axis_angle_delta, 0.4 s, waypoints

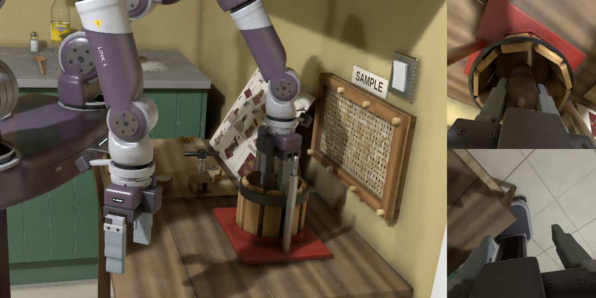R 312 -159 142, 0 0 -100, 0 -100 0, 94. L 473 261 128, 1 1 -100, -77 64 0, 47. Base. Camera 653 -962 624, -23 92 -33, 96 26 7

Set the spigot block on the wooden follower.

right position: -0.1 0.1 0.0; rotation: 0.23 -0.97 -0.03 0.1
left position: 0.0 0.0 -0.7; rotation: -0.80 0.59 -0.03 0.6; gripper: 3.7
base: 0.0 0.0 0.0
